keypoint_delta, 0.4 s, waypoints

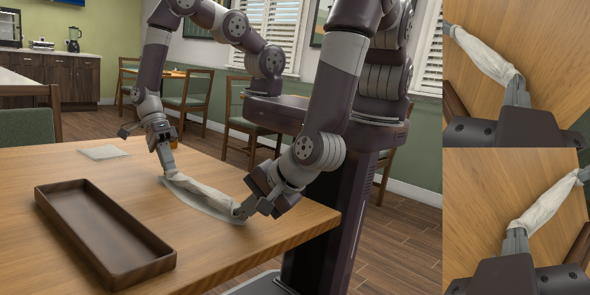R -101 304 850, 43 76 -48, 29 -62 -73, 3. L 79 303 644, -41 77 49, 68 62 -39, 3. Base. Camera 332, 3 26 96, 99 -10 0

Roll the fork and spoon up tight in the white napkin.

R495501501513493500489508501 L500502496503493511500508487
